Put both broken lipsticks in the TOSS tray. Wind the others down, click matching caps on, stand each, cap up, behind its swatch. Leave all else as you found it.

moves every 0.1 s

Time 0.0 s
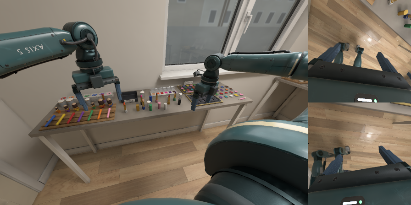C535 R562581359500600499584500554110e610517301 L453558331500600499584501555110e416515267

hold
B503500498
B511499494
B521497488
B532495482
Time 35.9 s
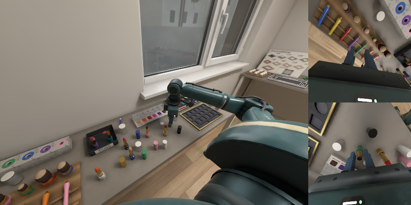C535 R525607356500600500490500400026e592561324 L389580262500600500544500590030e374532189

R500500500
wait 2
R500482500500498499500
R499464498500494499509
R492459489501484500500
R484466478500474500500
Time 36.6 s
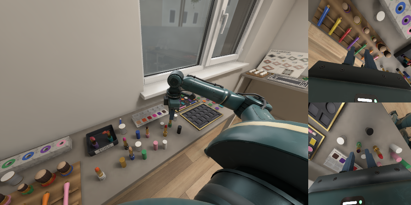C535 R524595354500600500502500400035e591559326 L389580262500600500544500590030e374532189

R476481468500470500500e486493511
R470494460500469500500e485490512
R468501457500469500500e481493513
R468503457500469499500e473497515
R467503457500469499500e468497516
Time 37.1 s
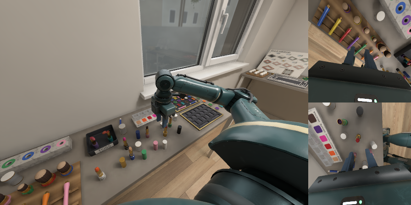C535 R508591334500600501556501417035e580556333 L389580262500600500544500590030e374532189

R467503456499469500500e464493516
R467503456499469500500e462492516
R469505459500470500500e457492513
R476514469500470500500e467498508
R485522480499472500500
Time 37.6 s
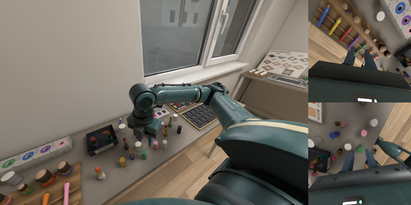C535 R493593313500600501590500457035e560552340 L389580262500600500544500590030e374532189

R493517491499482500500
hold
R500501500
hold
hold
hold
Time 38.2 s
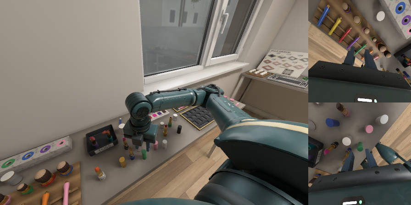C535 R490598310500600500597500477035e557554340 L389579262500600500544500590030e374532189

R501513500
R501526500
R501531500
R501527500
R500517500
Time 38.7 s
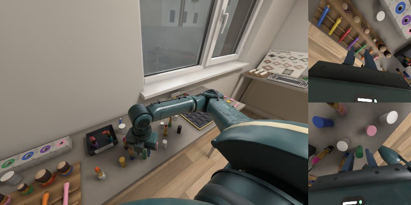C535 R491610309501600500597500477035e559560339 L389579262500600500544500590030e374532189

R499507500
R499502500
hold
hold
R500500500500500500465
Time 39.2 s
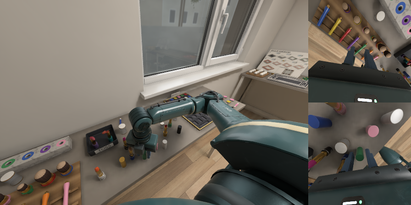C535 R490612309500600500597500477034e559561338 L389579262500600500544500590030e374532189

hold
hold
hold
hold
hold
R501483500
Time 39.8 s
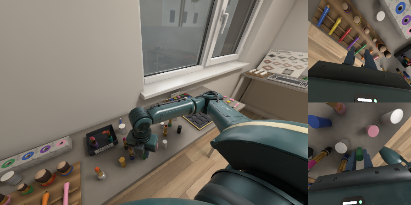C535 R491611309501600500597500477021e559561338 L389579262500600500544500590030e374532189

R501465500500499500500
R500454500500497500500
R502452502500494500500
R510459512500484500500
R520470525500474499500e528480497
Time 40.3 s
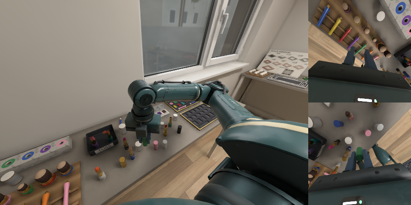C535 R492590312500600500599500489020e560551340 L389580262500600500544500590030e374532189

R526484535500470499500
R529495540500469499500
R531501541500468499500
R532501542500468499500
R531501541501468500500
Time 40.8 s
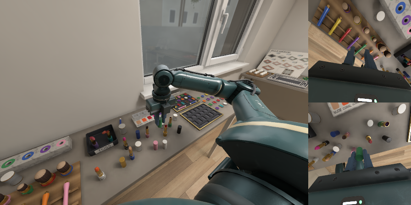C535 R510586335500600499586501550020e581547334 L389579262500600500544500590030e374532189

R531501541501468500500
R531501541501468499500
R529503540500468499500
R523511531500468499500
R516517521501470499500
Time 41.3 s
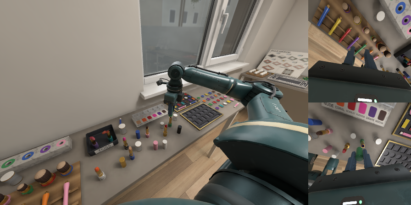C535 R524589354500600499544501590020e592547327 L389579262500600500544500590030e374532189

R507513510501481500500
R502505504
R500501500500499500500
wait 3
R499499499
hold
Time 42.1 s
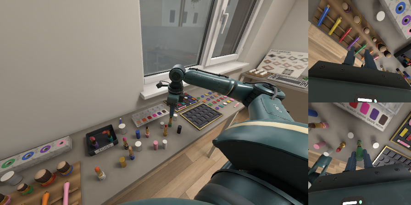C535 R526592356500600500534500594020e594547326 L389579262500600500544500590030e374532189

hold
hold
R499501500
R499503500
R499505500
R499505500
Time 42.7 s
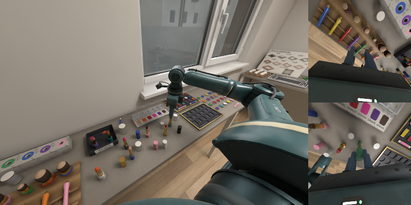C535 R525593356500600500534500594020e593547326 L389579262500600500544500590030e374532189

R499505500
R500505500
R500505500
R500505500
R500504500
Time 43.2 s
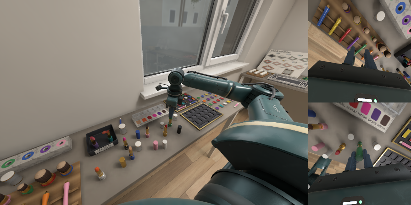C535 R525595356500600500534500594020e593548326 L389579262500600500544500590030e374532189

R500500500
hold
R500500500
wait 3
R501494499
R501488499
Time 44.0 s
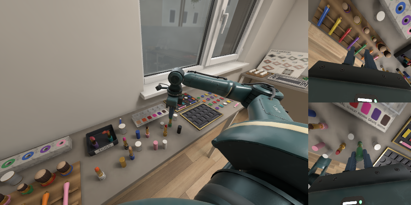C535 R525594356500600500534500594020e593548326 L389579262500600500544500590030e374532189

R500490500
hold
hold
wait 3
R500500501
hold
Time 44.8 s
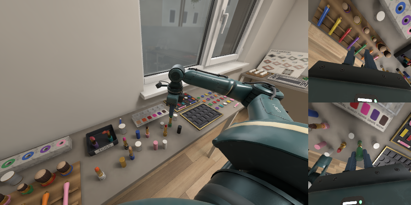C535 R525592356500600500534500594020e593547326 L389579262500600500544500590030e374532189

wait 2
R501501500
R501503501
R501505501
R500505501
R500505500
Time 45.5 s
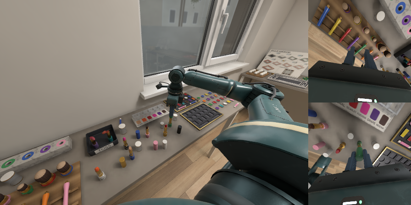C535 R525593356500600500534500594020e593548326 L389579262500600500544500590030e374532189

R500505500
R500505500
R500505500
R500504500
hold
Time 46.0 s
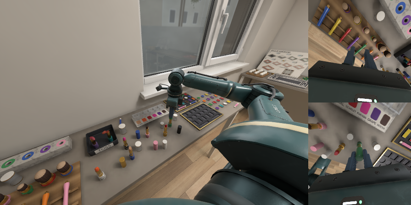C535 R525596356500600500534500594020e594548326 L389579262500600500544500590030e374532189

hold
hold
R500508500
R500515500
R500518500
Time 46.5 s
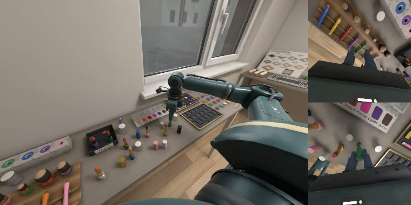C535 R525600356500600500534500594020e594549326 L389579262500600500544500590030e374532189

R500517500
R500514500
R500512500
R500509501
R500510500
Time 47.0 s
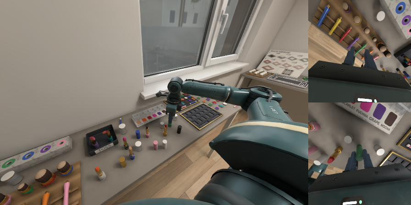C535 R525605357500600500534500594020e594551326 L389579262500600500544500590030e374532189

hold
hold
R501493500
R501477500500498500500
R500463500500491500500
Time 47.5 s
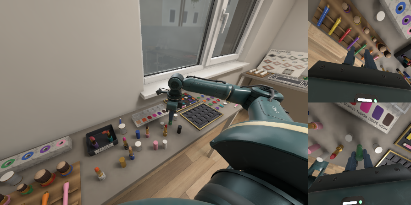C535 R525599356500600500531500595020e594550325 L389579262500600500544500590030e374532189

R499459501500483499500
R495465508500474499500
R491474515500467500500
R486484521500465500500e479497514
R483493526500464499500e476497515
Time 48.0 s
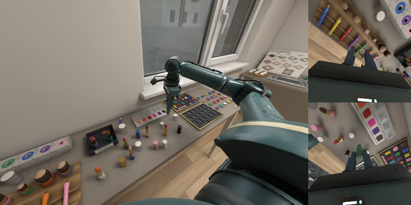C535 R521585364500600499477501597020e587547330 L389579262500600500544500590030e374531189

R482498528501464499500
R482500529501464500500
R482501529501464500500
R482502529500465500500
R480504531500473500500
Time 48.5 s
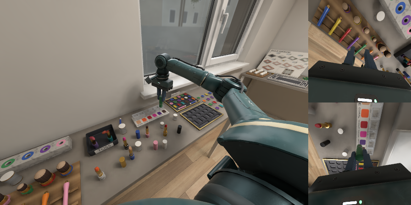C535 R511585379500600499423501564020e572547337 L389579262500600500544500590030e374531189

R479508533501483500500
R484517525501492501500
R491524515
R497518507501500500500
R499507502
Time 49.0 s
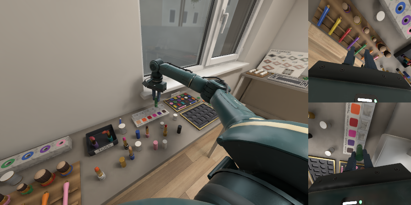C535 R505593389500600500416500555020e561549340 L389579262500600500544500590030e374531189

hold
hold
hold
R501505501
R502510502
R502514502
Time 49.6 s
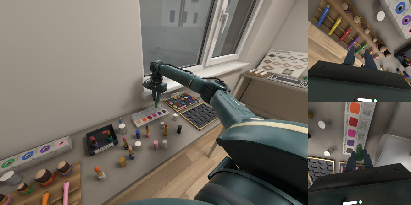C535 R505595389500600500416500555020e561550340 L389579262500600500544500590030e374531189

R501516501
R500515500
R500512500
R500508500
R500505500
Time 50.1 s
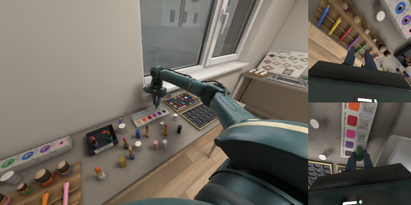C535 R506602389500600500416500555020e562553340 L389579262500600500544500590030e374531189

hold
hold
R500502500500500500510
R500501500
hold
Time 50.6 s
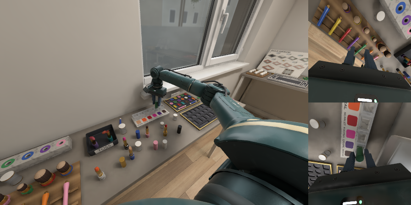C535 R506602389500600500416500555029e562553340 L389579262500600500544500590030e374531189

R500499500
hold
hold
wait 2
R500482499
R501465494500499500497e504484501
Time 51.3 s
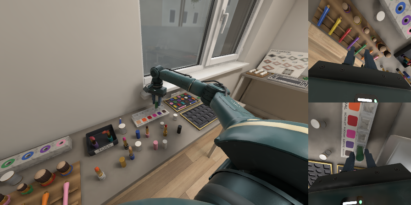C535 R506599389500600500416500555030e562552340 L389579262500600500544500590030e374531189

R505466479500498500500
R509479464500494500500
R510491458499481500500
R509499458499467499500
R508503459499460499500
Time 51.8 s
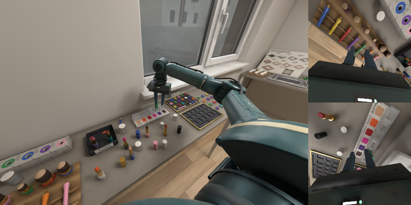C535 R509589372500600501405500530027e574549337 L389579262500600500544500590030e374532189

R508503460499460499500
R509502460500460500500
R509502460500460500500e520495490
R508503460499460499500
R507504462499460499500
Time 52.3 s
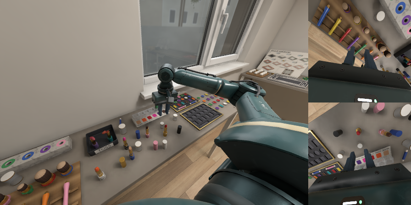C535 R514590352500600501407500464027e585548331 L389579262500600500544500590030e374532189

R507506469500461500500
R505507476500463500500
R502505487499477499500
R501502496499492499500
hold
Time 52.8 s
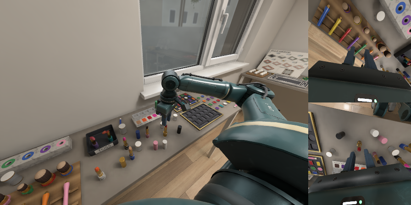C535 R516592339501600500442500418027e589548329 L389579262500600500544500590030e374532189

hold
R500515501
R501529501500500501500
R501533500
R501529500
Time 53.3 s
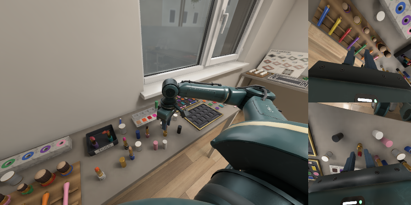C535 R517602340500600500442500418027e591551328 L389579262500600500544500590030e374532189

R500519500
R500508500
R500502500
hold
hold
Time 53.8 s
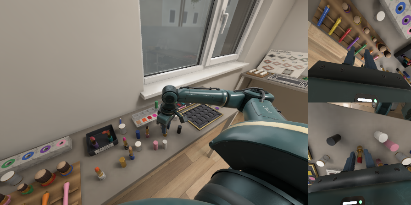C535 R517607340500600500442500419027e591552327 L389579262500600500544500590030e374532189

R500499500500500500473
hold
hold
hold
hold
hold
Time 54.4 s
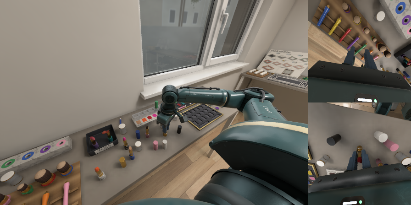C535 R517607340500600500442500419014e591552327 L389579262500600500544500590030e374532189

R500504500500506500500
R500507500500514500500
R500508500500529500500
R500508500499543500500
R500508500499550500500e500502500
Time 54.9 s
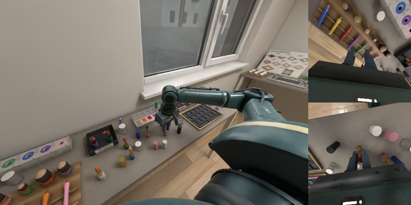C535 R517607340500600500420500440014e591553327 L389580262500600500544500590030e374532189

R500508500500552500500
R500508500500552500500
R500508500499551501500
R501508500499552501500
R501508500499552501500
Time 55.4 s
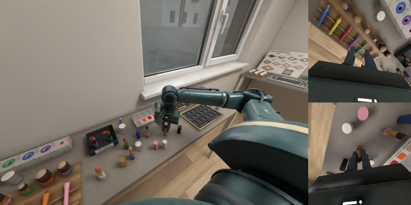C535 R516608340500600500408500539014e591554327 L389580262500600500544500590030e374532189

R501508500499552501500e499499500
R501508500499552500500
R501508500499552500500
R501508500499552501500
R501508500500552501500
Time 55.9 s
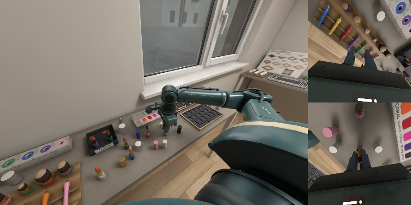C535 R516607340500600500470500595014e591553328 L389579262500600500544500590030e374532189

R501508500500552501500
R501508500499552500500
R501508500499552501500
R501508499500552501500
R501508499500552500500e502502499
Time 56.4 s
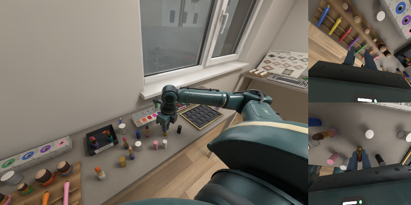C535 R516607340499600501568500573014e591555327 L389579262500600500544500590030e374532189

R501508499499552500500
R501508499499549501500
R501505499499533501500
R501501499499515500510
R500501499499498499500
